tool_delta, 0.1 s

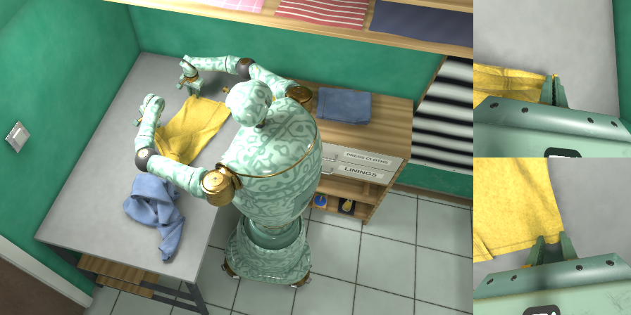R -251 1484 1331, 0 100 0, -90 0 43, 30. L -450 1428 1091, -37 92 15, -51 -34 79, 3. Base. Camera 1501, -2 84 54, 100 2 0

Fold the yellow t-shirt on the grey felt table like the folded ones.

R500499504 L500500500500500500503 B500500500
